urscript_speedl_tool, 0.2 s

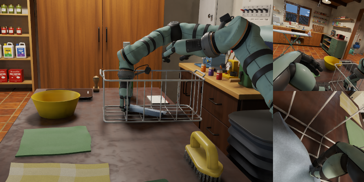R -28 349 1138, 7 97 25, -25 26 -93, 0, tips 13 30 106, 18 42 106, 3 42 106. L 113 111 867, -20 52 83, 98 8 19, 28, tips 13 -19 105, 18 -59 105, 3 -60 105. Camera 370, 1 24 97, 100 -2 0

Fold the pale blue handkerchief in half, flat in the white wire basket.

speedl(in_tool([0.009, 0.049, -0.022, 0.00, 0.00, 0.00]), a=5) # right
rq_move(255) # right
set_thumb([0.000, 0.000, 0.000]) # right
set_index([0.000, 0.000, 0.000]) # right
set_middle([0.000, 0.000, 0.000]) # right
speedl(in_tool([0.000, 0.000, 0.000, 0.00, 0.00, 0.00]), a=5) # left
rq_move(166) # left
set_thumb([0.000, 0.000, 0.000]) # left
set_index([0.000, 0.000, 0.000]) # left
set_middle([0.000, 0.000, 0.000]) # left
